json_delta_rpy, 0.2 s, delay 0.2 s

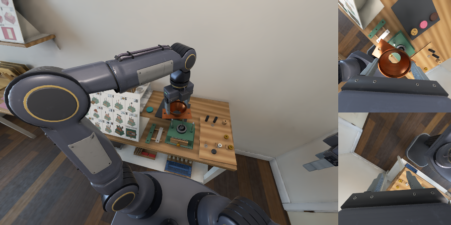R 271 -411 280, 0 0 -100, -64 77 0, 66. L 395 68 280, 0 0 -100, 70 -72 0, 87. Base. Camera 46 18 657, 63 16 -76, 24 -97 0

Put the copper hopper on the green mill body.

{"left": {"position": {"x": 5.3, "y": -8.1, "z": -23.0}, "rotation": {"roll": -0.4, "pitch": 0.0, "yaw": -3.2}, "grip": 0.73}}
